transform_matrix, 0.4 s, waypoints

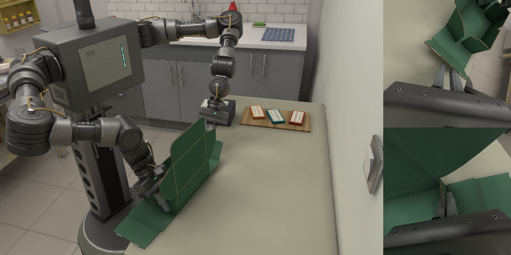R 597 -203 21, 49 5 -87, 7 -100 -2, 2. L 520 112 62, 12 -56 -82, -81 -53 24, 14. Base. Camera 1109 -655 734, -56 64 -53, 77 63 -5
right matrix: 0.870 0.074 0.487 0.597 0.054 -0.997 0.054 -0.203 0.490 -0.021 -0.872 0.021; gripper: 0.002
left matrix: 0.568 -0.814 0.121 0.520 -0.636 -0.527 -0.564 0.112 0.523 0.244 -0.817 0.062; gripper: 0.014
base: 0.000 0.000 0.000

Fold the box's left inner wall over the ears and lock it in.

right matrix: 0.855 0.082 0.512 0.597 0.070 -0.997 0.043 -0.203 0.514 -0.001 -0.858 0.015; gripper: 0.000
left matrix: 0.822 -0.534 0.196 0.526 -0.445 -0.819 -0.362 0.082 0.354 0.210 -0.911 0.097
